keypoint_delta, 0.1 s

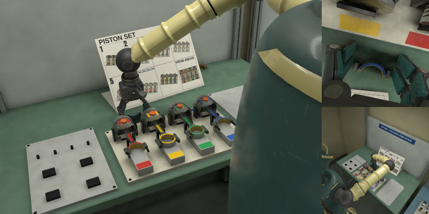R -134 667 1022, 0 100 1, -94 0 -33, 79. Base. Camera 675, -3 52 85, 100 5 0

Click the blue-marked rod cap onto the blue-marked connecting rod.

R500500500487500495513500504 B500500500
